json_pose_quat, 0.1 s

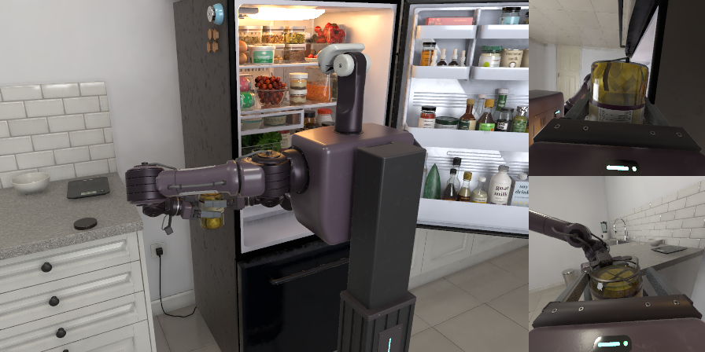R 458 258 1036, 42 91 0, 91 -42 0, 107. L 454 248 989, -6 -96 -26, 100 -7 0, 85. Camera -762 672 1572, 84 -43 -34, -46 -89 0
{"right": {"position": [0.458, 0.258, 1.036], "rotation": [0.381, -0.598, -0.380, -0.594], "gripper": 0.107}, "left": {"position": [0.454, 0.248, 0.989], "rotation": [0.415, 0.580, 0.543, -0.444], "gripper": 0.085}}

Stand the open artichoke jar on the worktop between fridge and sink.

{"right": {"position": [0.451, 0.242, 1.036], "rotation": [0.381, -0.597, -0.381, -0.594]}, "left": {"position": [0.464, 0.266, 0.992], "rotation": [0.431, 0.564, 0.556, -0.433], "gripper": 0.075}}
